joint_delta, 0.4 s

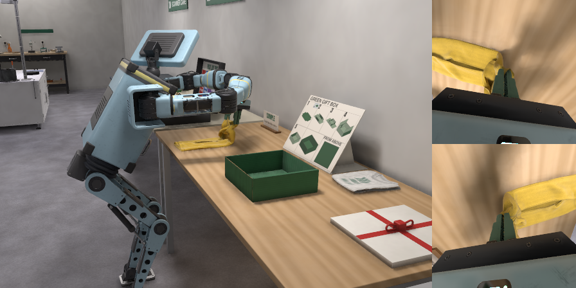R joints 123 14 -81 74 97 -102 -31, 551 -49 921, -15 2 -99, -99 -4 15, 4. L joints 126 18 -86 79 100 -99 -24, 543 68 922, -15 -1 -99, 99 7 -15, 4. Torso joints 340. Base. Camera -217 -2031 1404, 30 91 -27, 95 -32 -1

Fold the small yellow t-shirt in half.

R518556523665496506606499 L529542516645495513602499 T501 B500500500
